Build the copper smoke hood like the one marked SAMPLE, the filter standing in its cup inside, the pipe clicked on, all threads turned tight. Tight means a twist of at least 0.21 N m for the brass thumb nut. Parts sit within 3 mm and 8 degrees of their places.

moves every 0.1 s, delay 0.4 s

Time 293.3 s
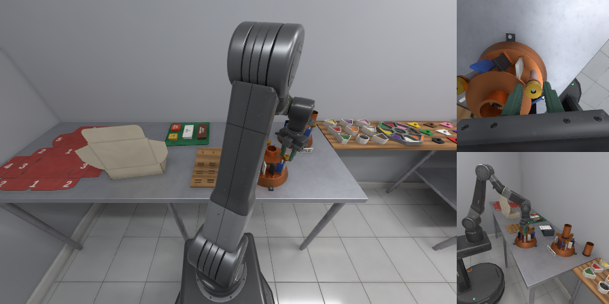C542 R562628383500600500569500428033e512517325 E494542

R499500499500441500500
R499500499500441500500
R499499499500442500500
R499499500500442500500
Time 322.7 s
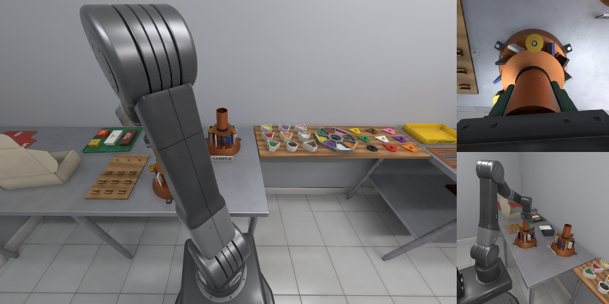C542 R434623377500600501599500511059e471512309 E494542

hold
hold
hold
hold
hold
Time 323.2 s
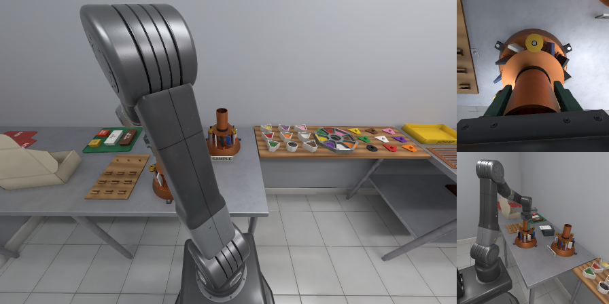C542 R434623377500600501599500511068e471512310 E494542

R501492499500500500518
R501483499
R501471499
R500461500
R501452499
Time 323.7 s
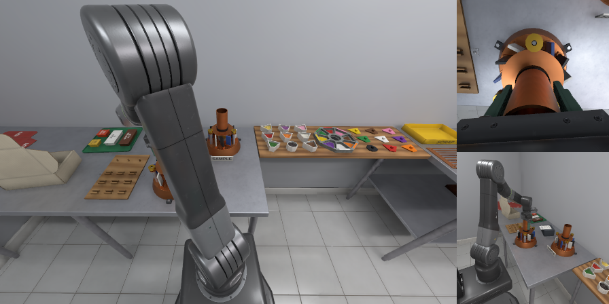C542 R434623377500600500599500511068e471512310 E494542

R503450497
R508457489
R513469480
R521482468
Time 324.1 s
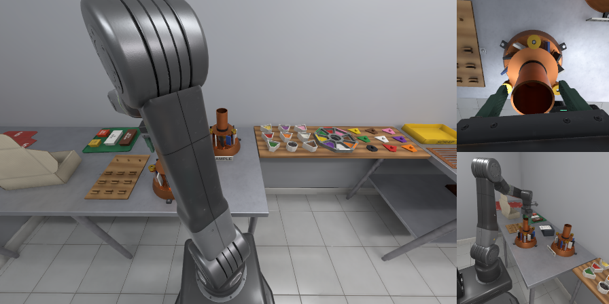C542 R434608377500600500599500511086e475510305 E494542

R527493460
R527499460
R522500465
R516500475
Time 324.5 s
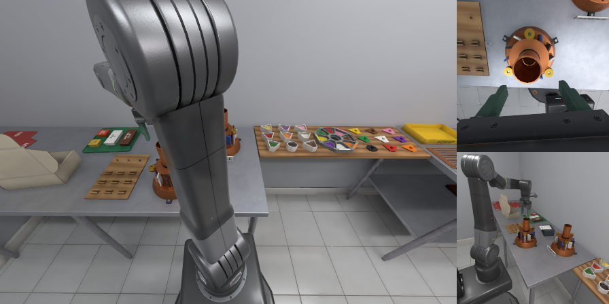C542 R438592370500600500599500511086e483508296 E494542

R511500485
R505500493
hold
hold
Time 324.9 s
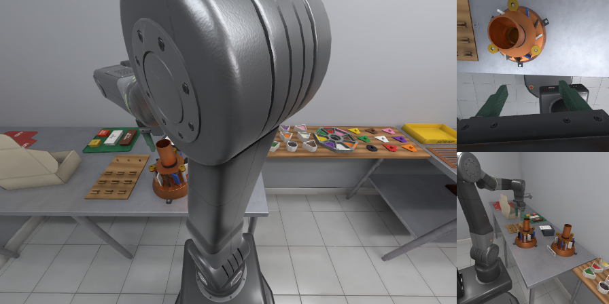C542 R448591354500600501599500511086e497508281 E494542

hold
hold
hold
hold
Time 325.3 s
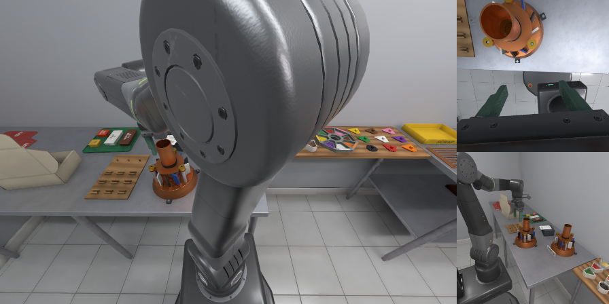C542 R450591351500600500599500511086e501508277 E494542

hold
hold
hold
hold
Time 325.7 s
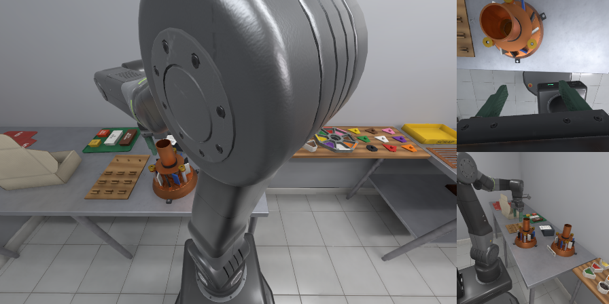C542 R450591352500600500599500511086e500508278 E494542

hold
hold
hold
hold
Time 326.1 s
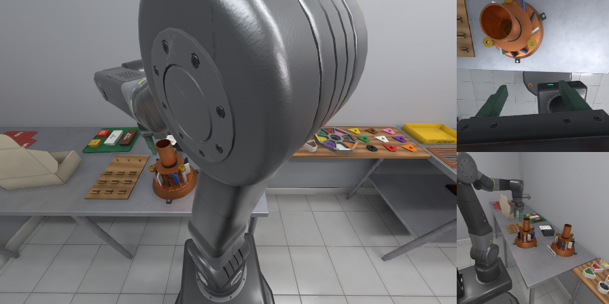C542 R450591352500600500599500511086e500508278 E494542

done
